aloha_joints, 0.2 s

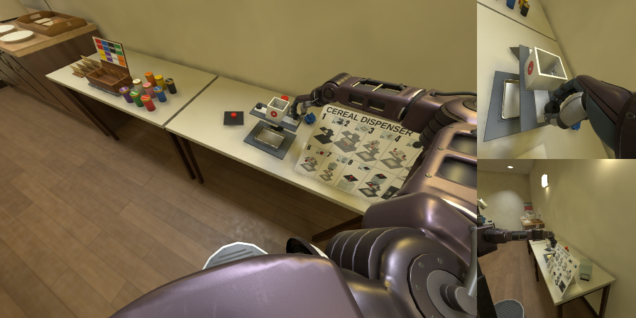R joints 98 69 -113 85 84 -38 19, 555 -381 197, 0 2 -100, 100 5 0, 21, tips 13 21 104, 20 55 105, 6 55 105, -9 36 47, -18 35 43. Torso joints 686. Base. Camera 120 -21 636, 54 -14 -83, -25 -97 0
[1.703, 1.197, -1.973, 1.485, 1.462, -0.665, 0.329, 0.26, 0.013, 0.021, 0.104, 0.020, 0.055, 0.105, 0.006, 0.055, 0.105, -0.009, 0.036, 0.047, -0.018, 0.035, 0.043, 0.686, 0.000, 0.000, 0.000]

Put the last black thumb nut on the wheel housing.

[1.698, 1.195, -1.975, 1.486, 1.450, -0.659, 0.348, 0.07, 0.015, 0.038, 0.100, 0.019, 0.046, 0.102, 0.005, 0.047, 0.102, -0.009, 0.036, 0.046, -0.018, 0.035, 0.043, 0.686, 0.000, 0.000, 0.000]
